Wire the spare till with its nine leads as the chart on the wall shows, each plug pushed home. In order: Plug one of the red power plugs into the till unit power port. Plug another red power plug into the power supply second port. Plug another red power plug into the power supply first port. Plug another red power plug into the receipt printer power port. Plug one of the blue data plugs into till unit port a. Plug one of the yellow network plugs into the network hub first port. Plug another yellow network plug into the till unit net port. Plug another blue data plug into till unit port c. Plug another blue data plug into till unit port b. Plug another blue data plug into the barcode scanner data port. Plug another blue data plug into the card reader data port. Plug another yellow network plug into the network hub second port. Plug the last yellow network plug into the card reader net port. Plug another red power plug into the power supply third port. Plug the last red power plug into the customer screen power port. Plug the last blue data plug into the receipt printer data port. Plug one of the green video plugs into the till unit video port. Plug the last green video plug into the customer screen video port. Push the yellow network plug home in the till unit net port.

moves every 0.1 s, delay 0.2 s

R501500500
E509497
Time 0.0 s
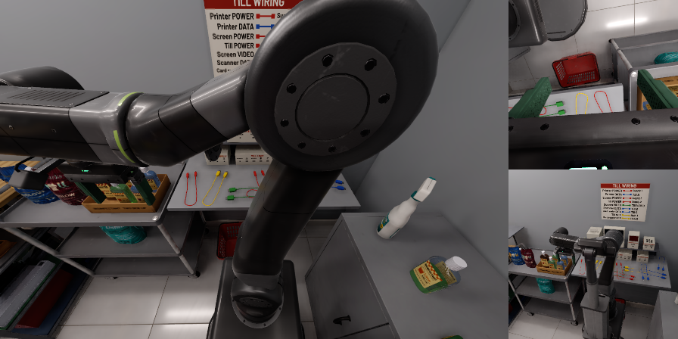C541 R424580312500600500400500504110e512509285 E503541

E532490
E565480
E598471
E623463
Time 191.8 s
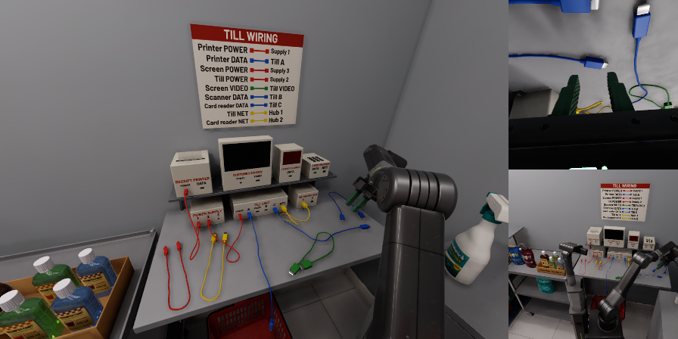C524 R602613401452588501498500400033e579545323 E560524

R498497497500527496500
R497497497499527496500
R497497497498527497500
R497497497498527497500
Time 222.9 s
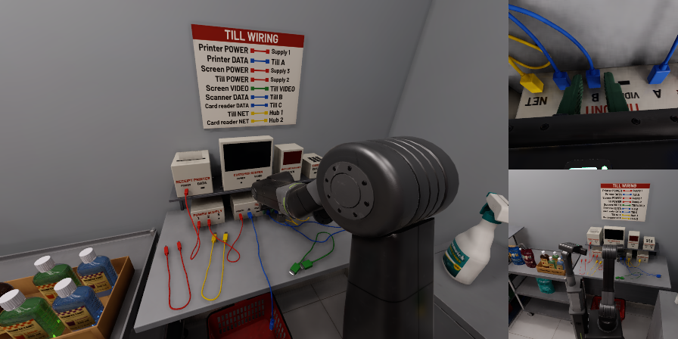C524 R514618401487586550404502472027e535523292 E560524

R528476477501513500500
R544477481500522500500
R551482489499528501500
R552486495499530501500
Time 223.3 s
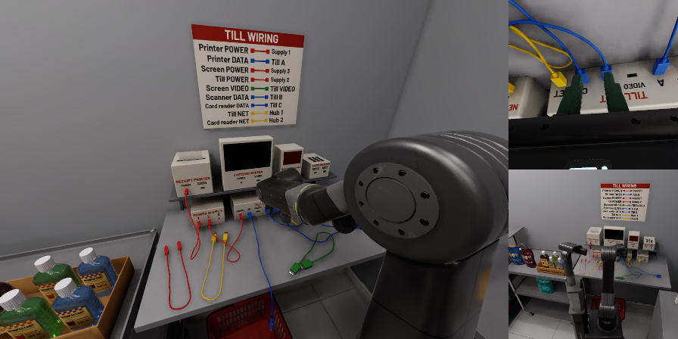C524 R525609393497585552400502492027e541519281 E560524

R550489498499530500500
R549490499500530500500
R548491500500531500500
R547491500500531500500
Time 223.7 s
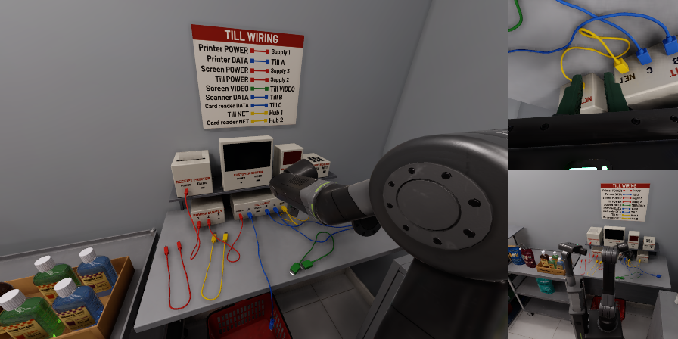C524 R547604392519586548407500536027e543518280 E560524

R547493499500531500500
R548494499500531500500
R550495498500530500500
R552497497499530500500
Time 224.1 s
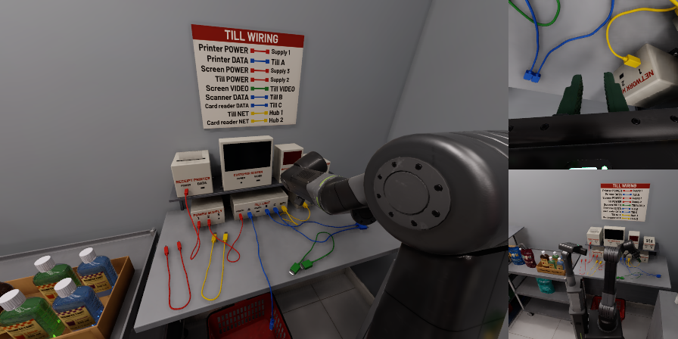C524 R565601392536586536429500570027e544519284 E560524

R554499497500528500500
R552502498500525500500
R542504498500519500500
R530505500500512500500
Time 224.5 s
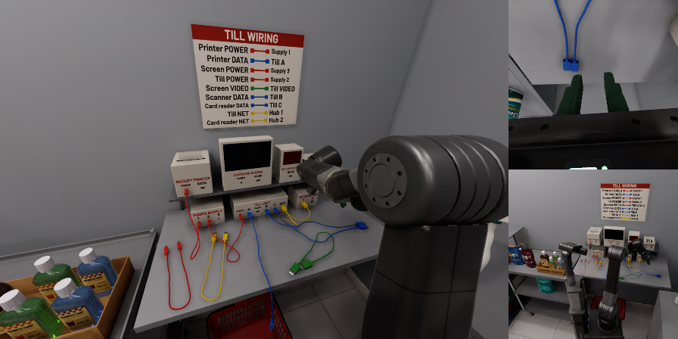C524 R590600391547587515470500595027e549523296 E560524

R515503499
R504501499
hold
hold
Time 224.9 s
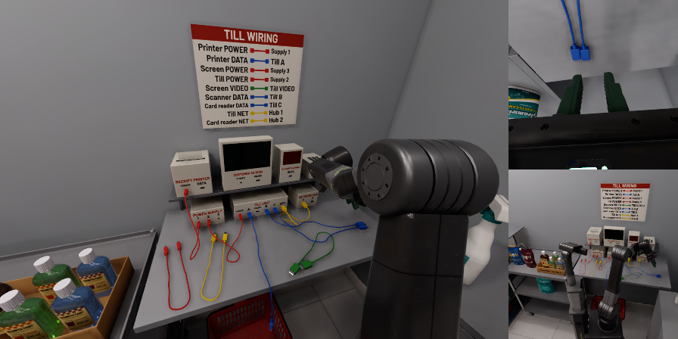C524 R598602391549587510480500598027e552525300 E560524

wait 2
R499499499
hold
R499499499
hold
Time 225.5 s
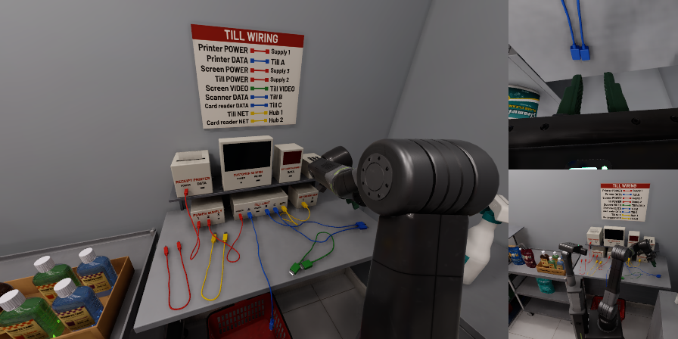C524 R598602392549587510480500598027e552525300 E560524

hold
R501501499
R507509501
R514517503
R519524503
R521527504
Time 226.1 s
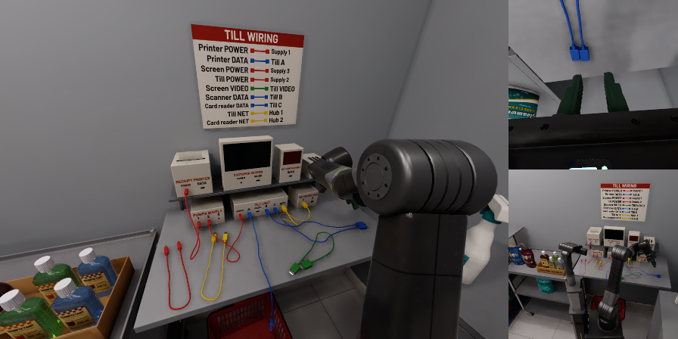C524 R600605392549587510480500598027e553526302 E560524

R521527504
R519526504
R512522502
R505516501
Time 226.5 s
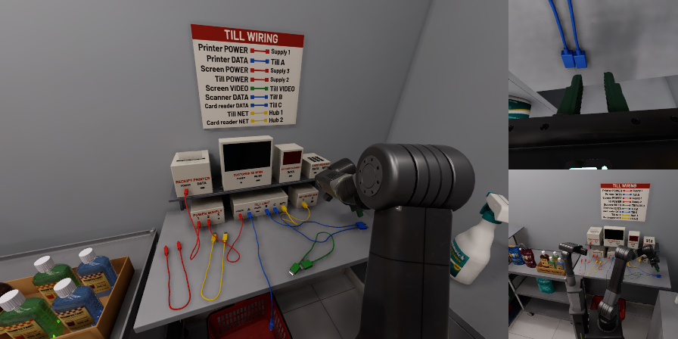C524 R609617395549587510480500598027e557530309 E560524

R501508501
R500501504
R499501507
R498501508
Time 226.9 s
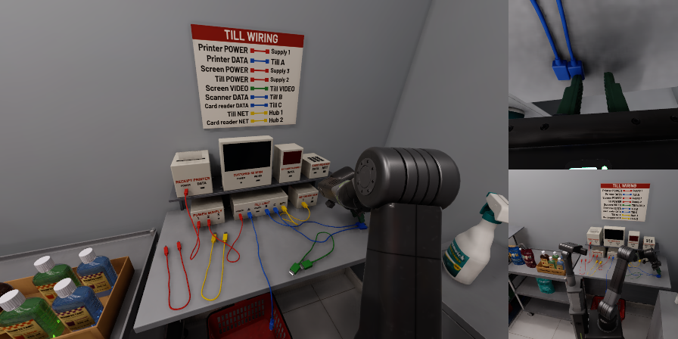C524 R611622396549587510480500598027e558532312 E560524

R498501508
R498501508
R499501507
R498499505
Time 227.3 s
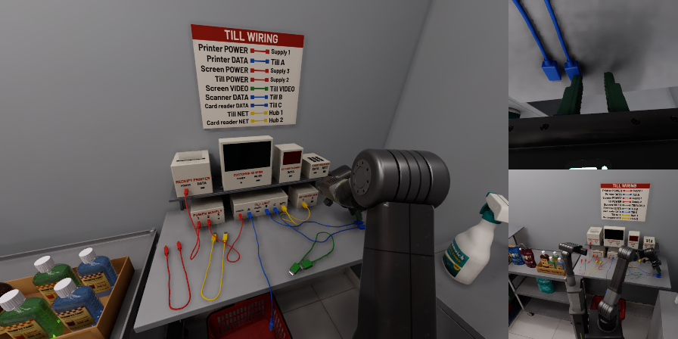C524 R610622399549587510480500598027e557533314 E560524

R494490496
R489479486
R486479480
R486487481
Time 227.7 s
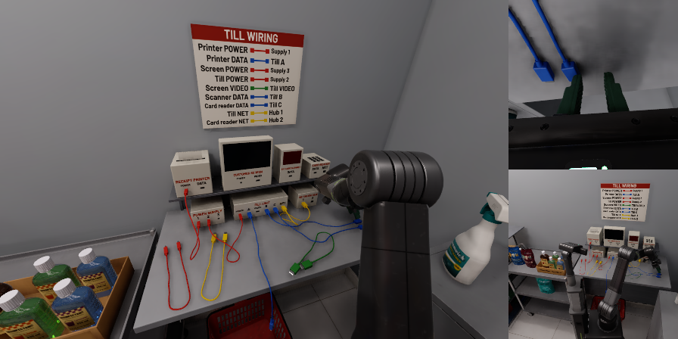C524 R609621400549587510480500598027e557533314 E560524

R492494488
hold
hold
hold
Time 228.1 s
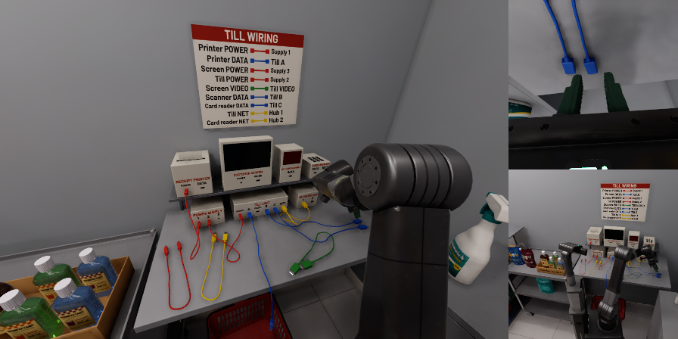C524 R604615393549587510480500598027e554528306 E560524

R506511500500497500495
R512521501500493500500
R514522500500493500500
R511517499500494500500
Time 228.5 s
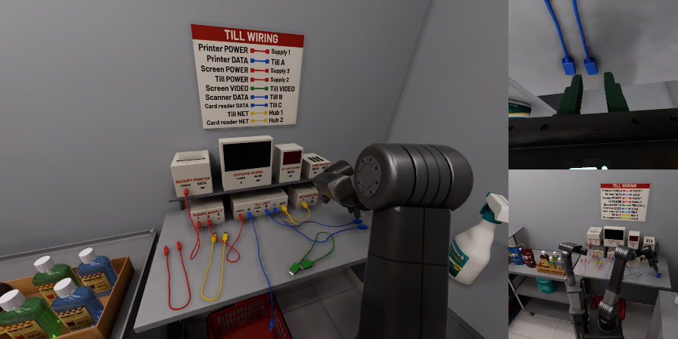C524 R606618394548587512476500597026e556529308 E560524

R505509499
R502502499
hold
R500499499
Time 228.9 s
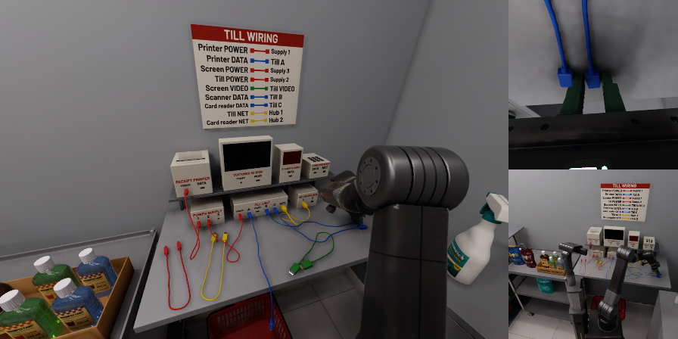C524 R609625394547587515470500595022e557530309 E560524

R500499499501499500478
hold
R500499499500500500500
hold
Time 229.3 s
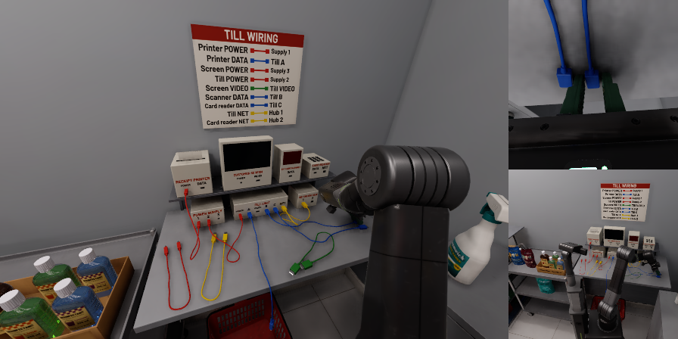C524 R610625394547587516469499595022e557530309 E560524

hold
hold
R499497499
R497485499500497500500
R494471499500493500500
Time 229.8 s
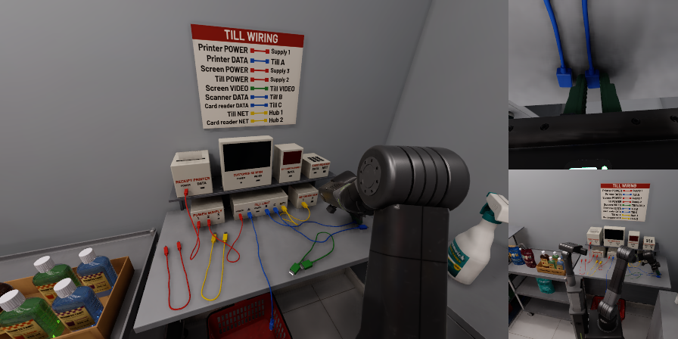C524 R610625394547587516469500595016e557530309 E560524

R486459500500487500500
R479452501500481500500
R475450502500476500500
R473452503500473501500
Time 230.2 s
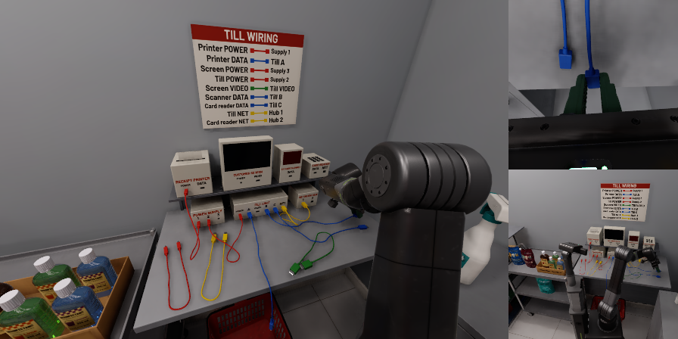C524 R605611395545587522455500589016e554524298 E560524

R470458503500472501500
R466464504500471500500
R460475506499471500500
R456485506499472500500
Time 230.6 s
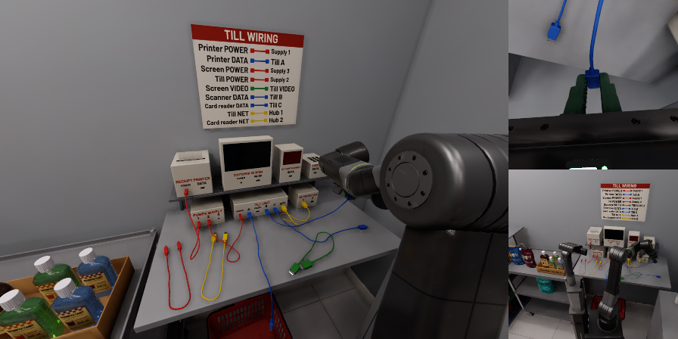C524 R592591396532587538423500564016e552520286 E560524

R454493506500472501500
R452494506500471501500
R449494507500471501500
R447494507499472500500
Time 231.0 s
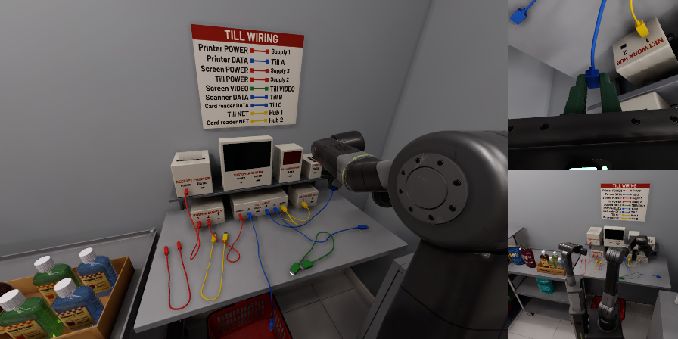C524 R573585399513587547403500525016e549519282 E560524

R448492507499475500500
R452491507500478501500
R462492506500484501500
R473493505500490501500
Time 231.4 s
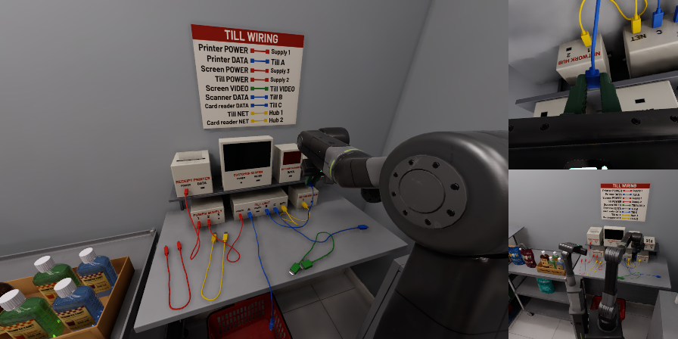C524 R552583402495588548401501489016e547519283 E560524

R486496503
R497499500500499500500
hold
hold
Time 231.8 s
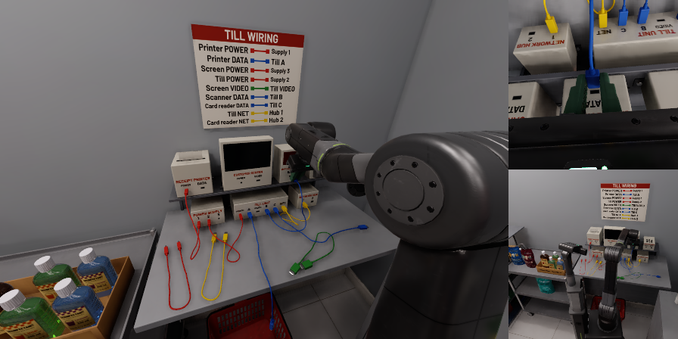C524 R539580405487588546404500472016e545520285 E560524

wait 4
R501499499
hold
hold
R501500499
R500500501501500501500
R500500504503500501500
R499499506503500501500
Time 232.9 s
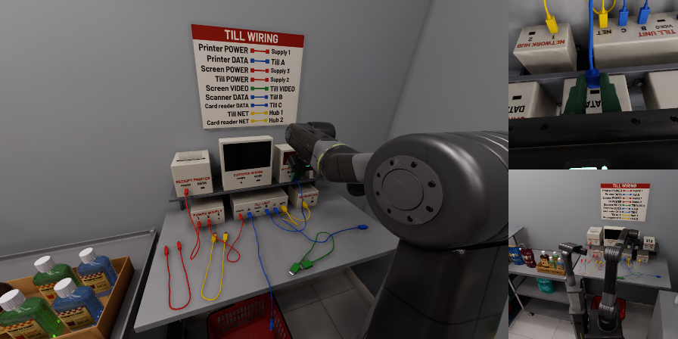C524 R540580405487588546404500472016e545520285 E560524

R499499507
R498500507
R498500506
R498500508
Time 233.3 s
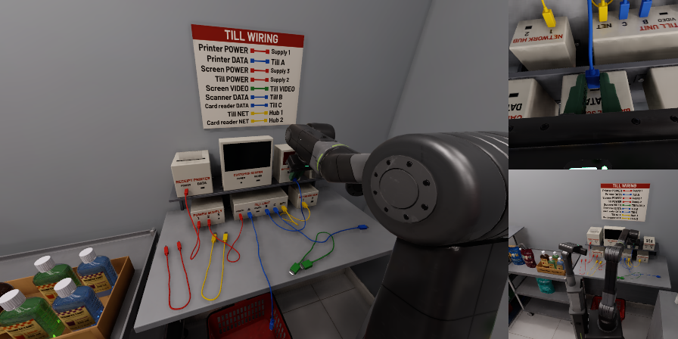C524 R539580408485586549404500472016e545520287 E560524

R498500510
R498500510
hold
R499500505
